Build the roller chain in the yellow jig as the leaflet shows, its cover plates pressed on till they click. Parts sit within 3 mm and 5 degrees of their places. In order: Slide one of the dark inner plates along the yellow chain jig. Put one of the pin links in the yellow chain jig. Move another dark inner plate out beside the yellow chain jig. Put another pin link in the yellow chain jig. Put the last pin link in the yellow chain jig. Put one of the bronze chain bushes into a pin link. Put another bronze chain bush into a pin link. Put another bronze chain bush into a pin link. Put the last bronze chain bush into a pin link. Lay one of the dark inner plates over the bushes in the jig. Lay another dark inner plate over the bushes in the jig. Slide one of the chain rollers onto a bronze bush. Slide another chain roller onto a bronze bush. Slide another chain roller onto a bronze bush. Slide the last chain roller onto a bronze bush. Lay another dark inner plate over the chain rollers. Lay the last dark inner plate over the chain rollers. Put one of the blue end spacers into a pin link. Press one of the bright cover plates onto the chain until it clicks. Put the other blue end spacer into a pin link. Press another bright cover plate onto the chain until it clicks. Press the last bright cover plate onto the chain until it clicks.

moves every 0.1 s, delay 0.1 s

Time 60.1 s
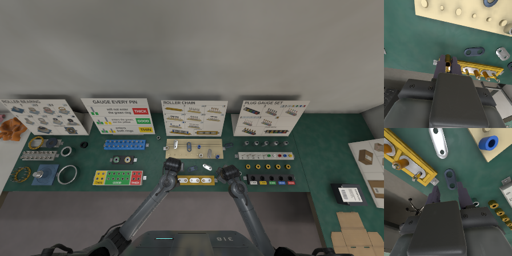C568 R545723260500600500555500583045e569642176 L477715267500600500600500500016e426648196 E500569

R505507502500497500500 L534493473
R502503501 L527494478
L521496483
L514497489
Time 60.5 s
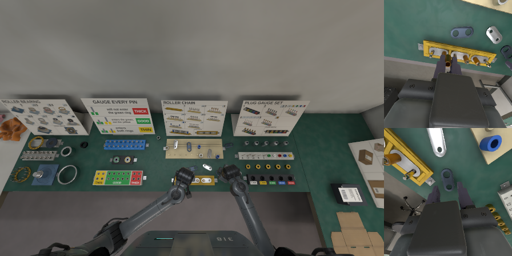C568 R547726261500600500551500586045e568643177 L491712255500600500600500500016e421648201 E500569

L509498494
L504499497
hold
hold
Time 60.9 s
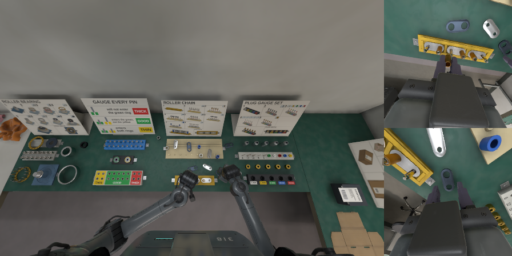C568 R547726261500600500551500586045e568643177 L494712253500600500600500500016e421649203 E500569

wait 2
R501504500 L504503498
R501509499 L507506495
R502514498 L507510495501500501500
R502517499 L505512497
